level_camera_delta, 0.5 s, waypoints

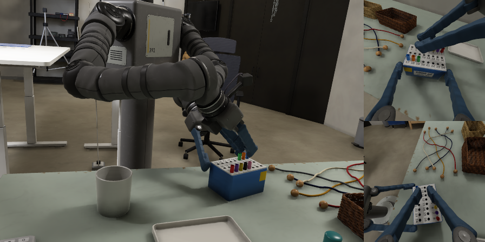R 182 257 720, 61 70 38, 53 0 -85, 16. L 142 313 756, 44 57 -69, -85 0 -53, 119. Camera 372, 2 27 96, 100 -8 0

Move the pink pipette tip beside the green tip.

R508522474500500500500 L500500500500500500489
